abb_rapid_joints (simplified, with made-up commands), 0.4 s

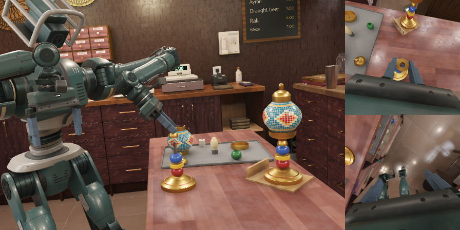R joints 100 51 -84 114 -78 100 -115, 402 -200 250, 0 0 -100, 0 -100 0, 110. L joints 103 26 -104 109 -117 98 119, 504 144 200, 51 40 -76, 60 -80 -1, 31. Torso joints 385. Base. Camera 1161 -618 430, -64 75 -18, 77 64 -8
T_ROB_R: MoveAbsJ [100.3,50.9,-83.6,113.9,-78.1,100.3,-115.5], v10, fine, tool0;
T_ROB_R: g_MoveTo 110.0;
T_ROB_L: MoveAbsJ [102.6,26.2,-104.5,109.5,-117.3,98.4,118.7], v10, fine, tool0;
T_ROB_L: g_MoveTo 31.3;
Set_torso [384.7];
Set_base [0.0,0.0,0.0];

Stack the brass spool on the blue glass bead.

T_ROB_L: MoveAbsJ [101.6,26.1,-105.2,109.3,-118.5,97.8,119.3], v30, fine, tool0;
T_ROB_L: g_MoveTo 25.4;
Set_base [0.0,-0.1,0.0];
